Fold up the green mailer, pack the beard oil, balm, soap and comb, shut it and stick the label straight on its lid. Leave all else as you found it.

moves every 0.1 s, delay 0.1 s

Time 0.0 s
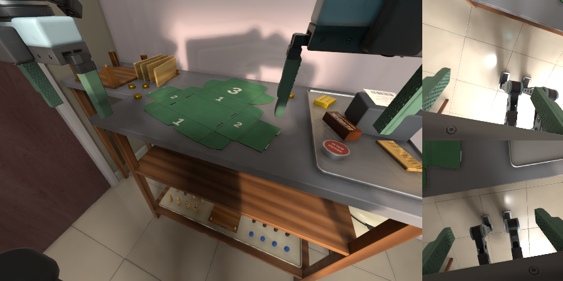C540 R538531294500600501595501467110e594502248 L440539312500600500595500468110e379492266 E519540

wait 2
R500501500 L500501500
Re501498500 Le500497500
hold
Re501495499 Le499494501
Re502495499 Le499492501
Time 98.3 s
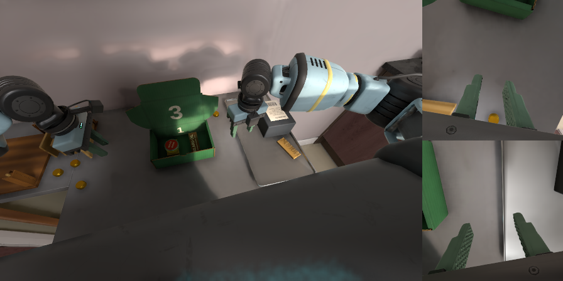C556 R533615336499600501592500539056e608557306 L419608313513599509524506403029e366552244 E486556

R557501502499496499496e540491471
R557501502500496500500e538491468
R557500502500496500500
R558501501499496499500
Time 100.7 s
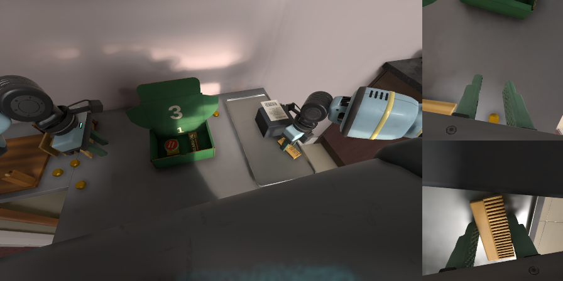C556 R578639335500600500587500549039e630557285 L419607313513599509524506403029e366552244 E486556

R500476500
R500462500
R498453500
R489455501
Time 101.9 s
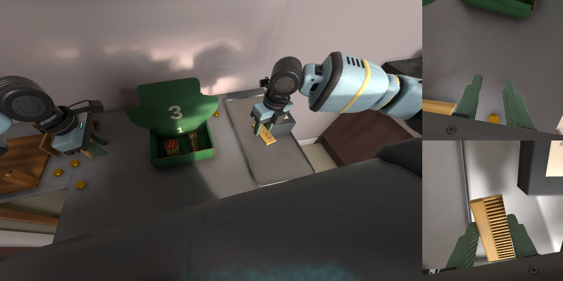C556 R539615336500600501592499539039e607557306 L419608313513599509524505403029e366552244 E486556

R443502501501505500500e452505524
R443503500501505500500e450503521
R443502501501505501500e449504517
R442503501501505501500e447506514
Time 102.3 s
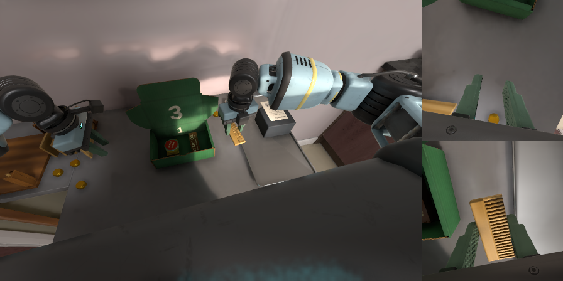C556 R514616337500600502595499532039e585560316 L419608313513599509524506403029e366552244 E486556

R442502501501505500500e446504510
R442502501501505500500e444503506
R446501501501504501500e448501502
R467501500500503501500
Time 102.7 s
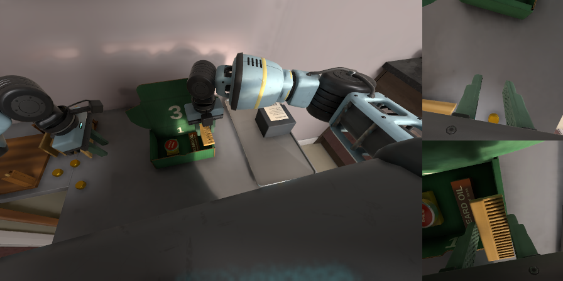C556 R491616337500600503597499525039e566561319 L419607313513599509524506403029e366552244 E486556

R489500500
hold
hold
hold
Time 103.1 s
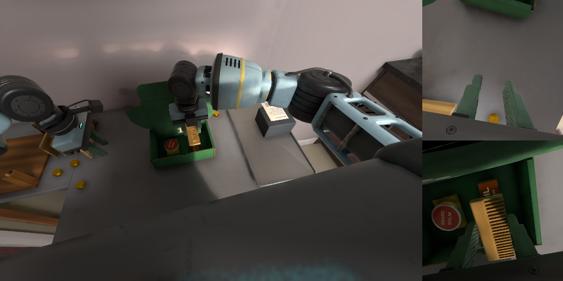C556 R483617337500600503598500522039e558561319 L419607313513599509524506403029e366552244 E486556

hold
R499512507
R498524512
R498530508
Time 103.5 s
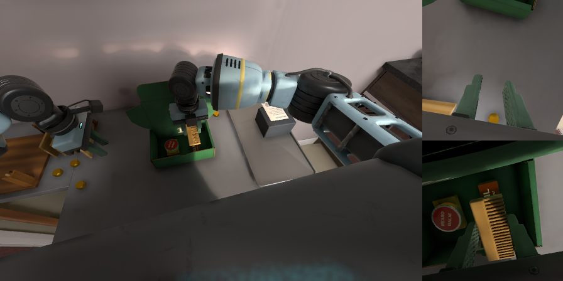C556 R483619339499600503597500522039e557562319 L419607313513599509524506403029e366552244 E486556

R499529503
R500523500
R500515499
R500507500
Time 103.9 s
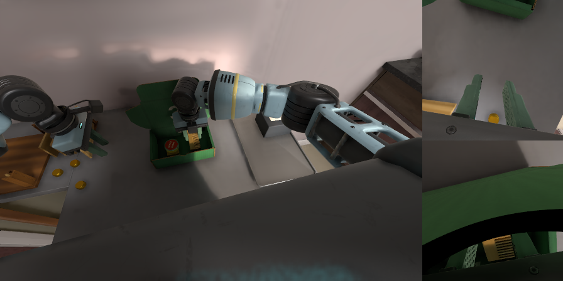C556 R482631341500600503597500522039e556568317 L419607313513599509524505403029e366552244 E486556

hold
hold
hold
R500501500501500500514
hold
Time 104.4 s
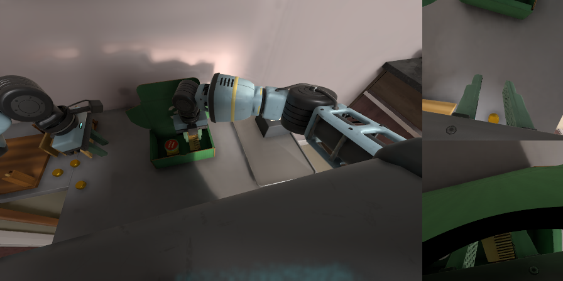C556 R482632341499600503597500522041e555569316 L419607313513599509524506403029e366552244 E486556

R500500500500500500500
hold
R500497500
R500485500
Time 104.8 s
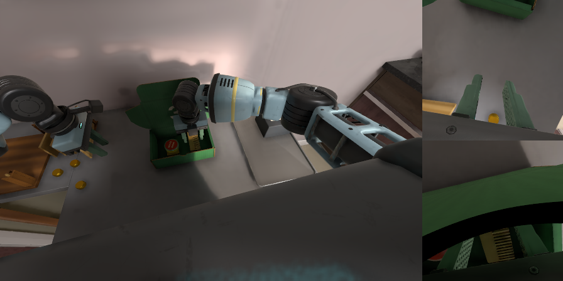C556 R482633341499600503597500522053e555569316 L419607313513599509524505403029e366552244 E486556

R501471501e503483505
R503461501500498501500e507478506
R507458500500495502497e513479505
R515469501502487505500
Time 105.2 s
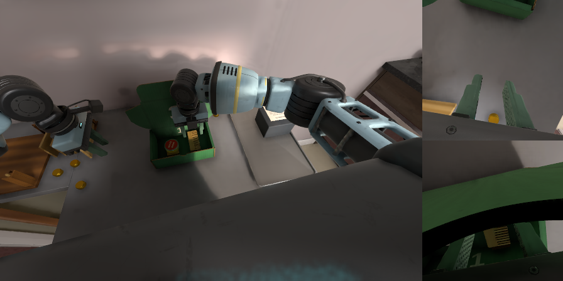C556 R483619341498600504597501525053e559561319 L419607313513599509524506403029e366552244 E486556

R522481502503478508495
R527489503504474510500
R528490503504474510500
R528490502504474510500
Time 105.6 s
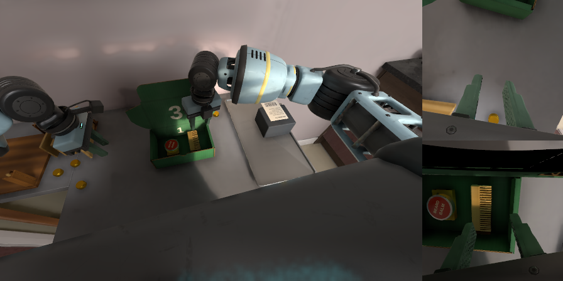C556 R491611342486599506586509550047e573560318 L419608313513599509524505403029e366552244 E486556

R528490503504473510495
R528490503504473510500
R528491503503474510500
R528490503503474511500e535497485
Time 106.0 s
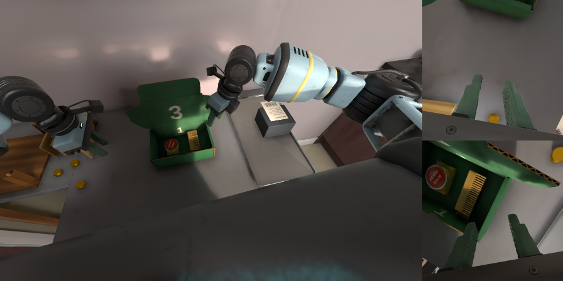C556 R504607343470595504558515580042e592560314 L419608313513599509524506403029e366552244 E486556

R526491503504475510500
R516494502503484506500
R505498500501494502497
R500500500
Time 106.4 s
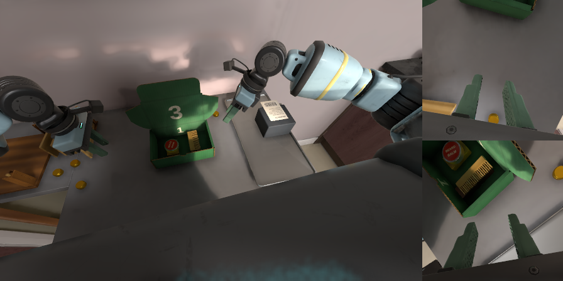C556 R514603344458590496526516595042e604559308 L418608313513599509524506403029e366552244 E486556

hold
hold
hold
hold
R501494514502490508500 L503497519498500500504
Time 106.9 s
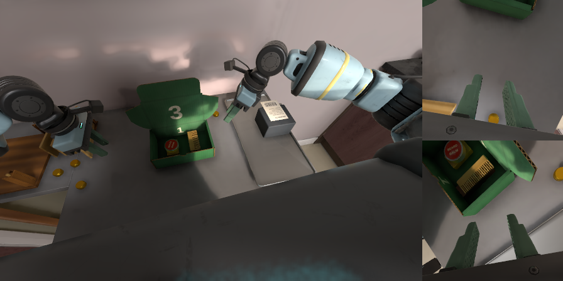C556 R514603344458590496525516595039e604559308 L419608313513599509524506403029e366552244 E486556

R503488528504480516500 L506494539497500500508
R502489536506477520500 L508492548497500499500
R496492535507478520497 L508493547497500499500
R488498528508482516500 L510493540497500499500
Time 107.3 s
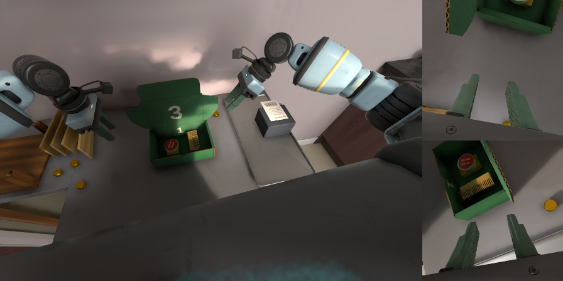C556 R514599357438577485490511599037e600564309 L421605331514599504524500403037e377552260 E486556

R481505521507487512495 L513494533498500499494
R480513509504493507500 L515497522499500500500
R481517500502498502494 L517499512500500501491
R482519495 L519500506e510496509
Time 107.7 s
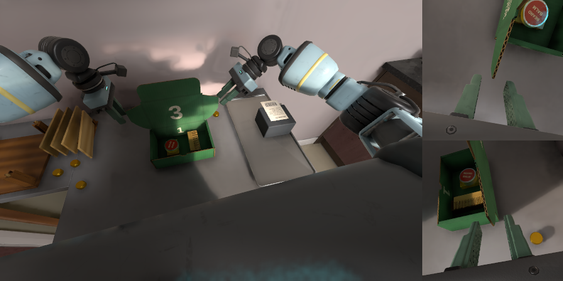C556 R506604362432571481477503597026e591569311 L428603342514599501524497403026e387551270 E486556

R483517495501501500487e493506501 L518500504501500500487
R490511497 L510500503
R497503499
hold
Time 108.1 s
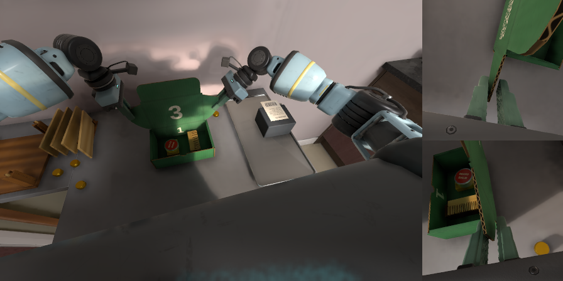C556 R502608361431571483477502597013e589570312 L433603343514599502524498403013e390550272 E486556

R500500500500500500487 L500500499500500500487
hold
L500500500
hold
R500500500500501500500 L500500500500499500500
R501500499500505500500 L501500498500495500500
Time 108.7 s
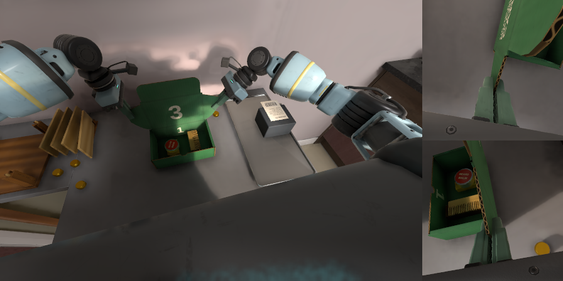C556 R501608361431571482477502597002e589570312 L433603343514599502524498403002e390550272 E486556

R501500496500511500500 L502500496500489500500
R501501493501520499500 L503500493500480501500
R501501490501527499500 L505500490501474501500
R500501488501528499500 L506500489501472501500
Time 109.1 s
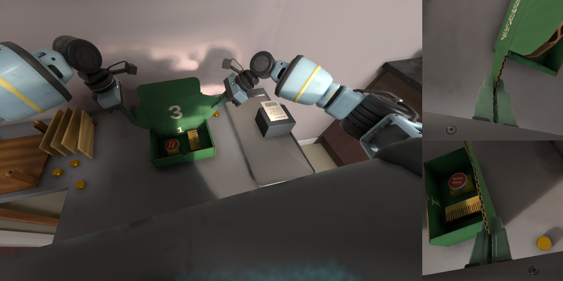C556 R502608359430571495495501600002e596571309 L434603341513599504540499408002e388550271 E486556

R499502488501527499500 L507501490501472501500
R498502489501526500500e511506491 L507501491502473500500
R497503489501526500500e503514492 L508501492502473500500
R495503489501526500500 L509502492502473500500
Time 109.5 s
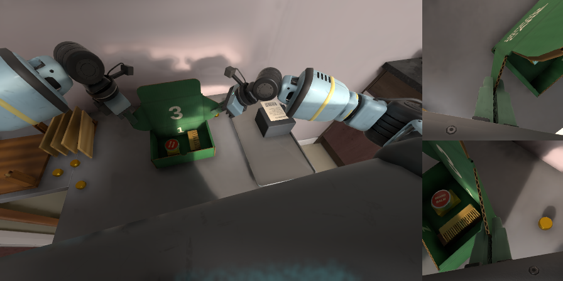C556 R501608355434570527536498593002e606571303 L437603337509599513574502432002e384551268 E486556

R493504489502528501500 L510502492503471500500
R492505490503530502500 L512503493504469500500e502499502
R491505491503531502500 L513503494504468499500
R490505492503531503500 L513504495505469498500
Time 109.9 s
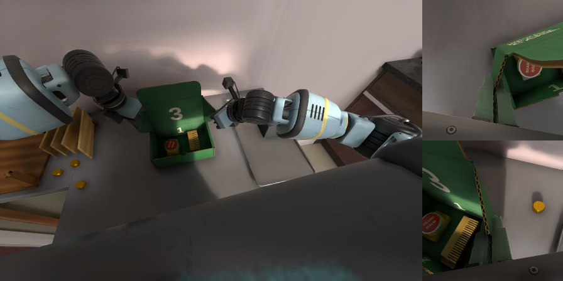C556 R499608350450565557572496569002e601581301 L441604333502598521595504470002e384551267 E486556

R490506493504529505500 L512504496506471498500
R491506493505526505500 L512505495508474498500
R493507493507520505500e469521494 L510506495509479499500
R495508494509514505500e481516493 L508508494511486500500
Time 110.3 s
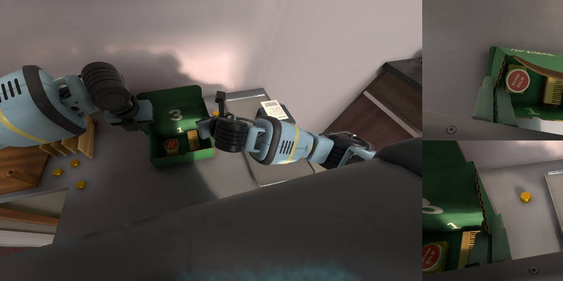C556 R495610346478555581596499527002e581597299 L447605331493594532598501519002e386554269 E486556

R498510494511507505500e494513490 L505510493512493502500
R500511494512501504500 L503511492513498504500
R501511495513499503500 L502512492513501504500
R501512495513500503500 L502512492513501504500e498509496
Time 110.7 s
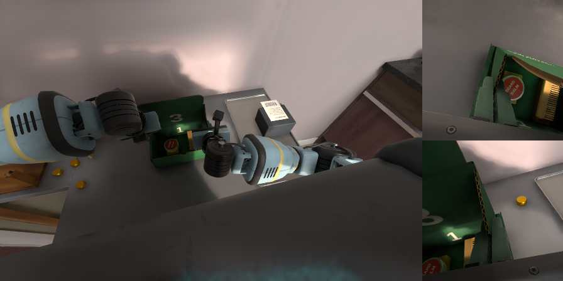C556 R495612344483539591598502518002e581601296 L449608328487587548596498529002e385557268 E486556

R501511495511500503500 L502512493512500504500
R501510496509500502500 L502511495510500504500
R500509497507500501500 L501509497507501503500
R500507498504500501500 L501507498505501502500
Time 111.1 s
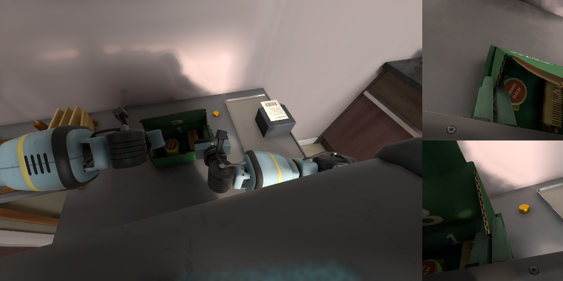C556 R495616342481516597598503519002e583605290 L450612325483573567596497528002e385563266 E486556

R500505499501500500500
R500504499
hold
hold
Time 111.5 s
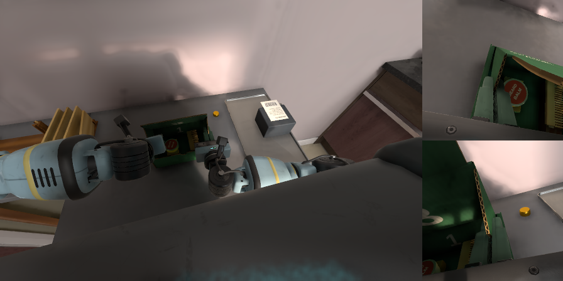C556 R495616342481512597598503519002e583605290 L450613325483570570596496527002e385564265 E486556

L500500500500500500500
hold
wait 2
L500500501500500500520
hold
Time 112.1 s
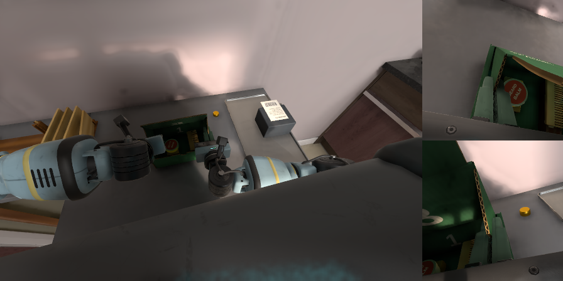C556 R495616342481513597598503519002e583605290 L450613324483570570596496527002e385564265 E486556

hold
hold
L500499498
L503490487499500501500
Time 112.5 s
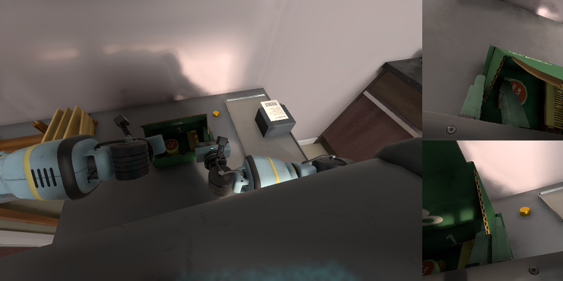C556 R495616342481513597598503519002e583605290 L450613324483570570596496527022e384564265 E486556

L506480477498502502500
L508476478496508506500
L510477484495515511505e501477507
L512480489493521515500e504471510
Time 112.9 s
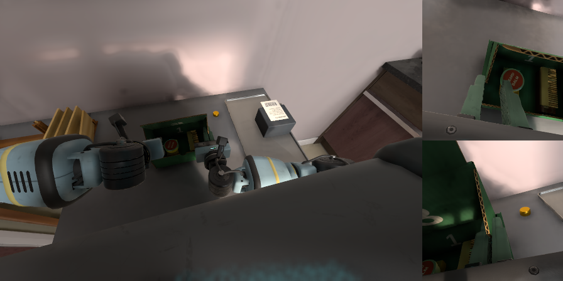C556 R495616342481513597598503519002e583606290 L453605316484571568598503519022e384561266 E486556

R500504500 L513481492491524518506
L514480493491525518500
L515479494491526518503
L514480494491526519500
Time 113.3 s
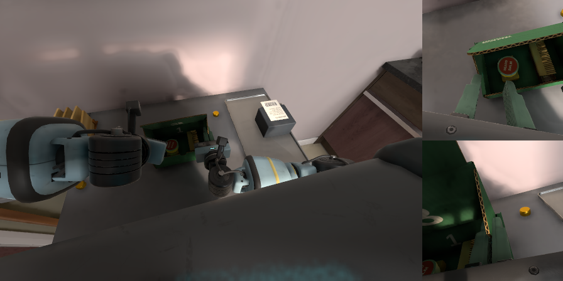C556 R495616341481513597598503519002e583605290 L459595312489576564591533476034e387545271 E486556

L513480496491526519507e511468507
L513478504491526518500e512466506
L513476513491525518511e513469506
L512474525491525518500e516472506
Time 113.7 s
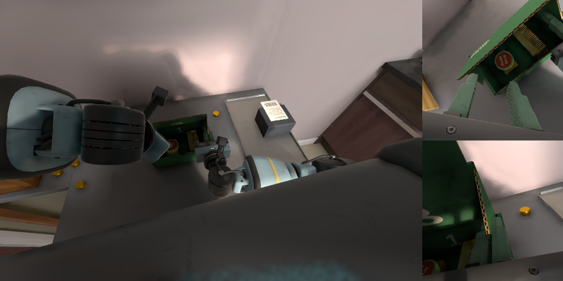C556 R495616342481513597598503519002e583605290 L464587312490580559566549444048e391534273 E486556

L511471535492526518508e517472505
L510476538493524516500
L508485535494520514500
L505503524496512508500
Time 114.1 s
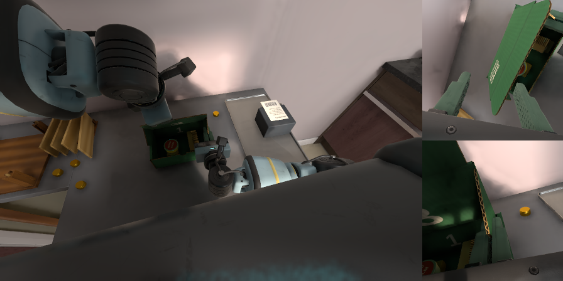C556 R495616342481513597598503519002e583606290 L469576327489584553528554420060e399523276 E486556

L503520511499504503500
L502526497
L503525488
L503527486e502510503
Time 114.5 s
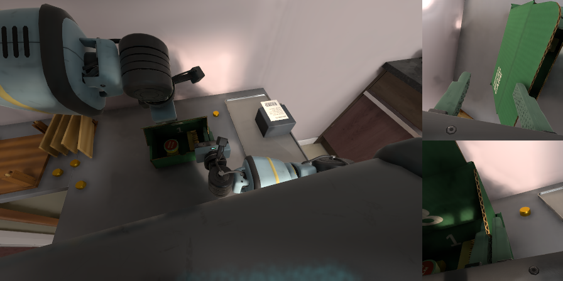C556 R495617342481512597598503519002e583606290 L471585329488585552519553418059e403527279 E486556

L502532490
L500533499
L498531506
L496526512
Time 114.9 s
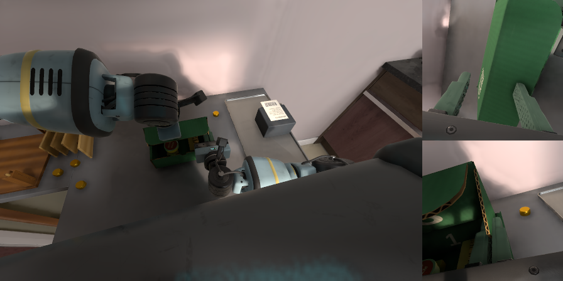C556 R495617342481512597598503519002e583606290 L471596327488585552519553417059e403531280 E486556

L495521515
L495515517
L495511516498500500467
L497508507486500497500
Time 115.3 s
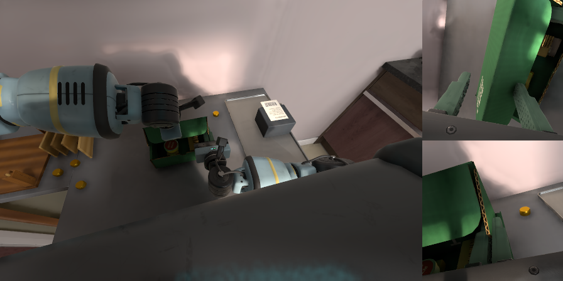C556 R495617342481512597598502519002e583606290 L470603333488585551519552417059e404537281 E486556

L500504499478500494464e502500501
L501500500491500497500
L501500502509500502490
L500501504518500504491
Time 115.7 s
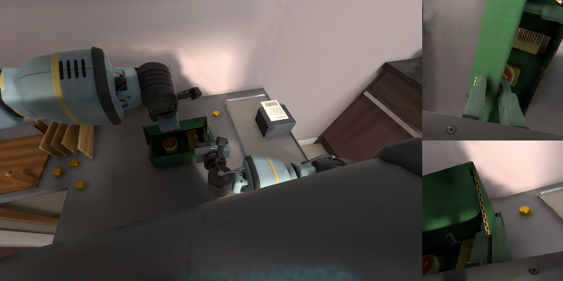C556 R495617341481513597598502519002e582606290 L470604334491593537521538410016e405537281 E486556

L499500505518500504500
L499500503511500502497
hold
L500501502501499500500
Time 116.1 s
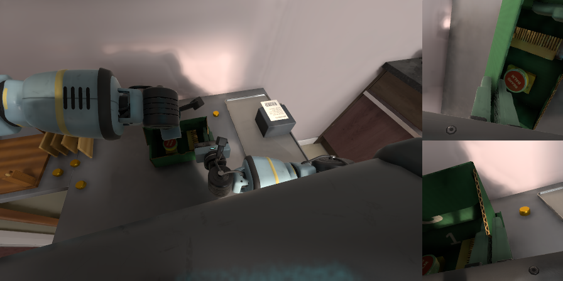C556 R495617342481513597598502519002e582606290 L469603335488582555518557420006e404537281 E486556

hold
hold
L500500501500500500500
hold
hold
hold
L500500500500500500500
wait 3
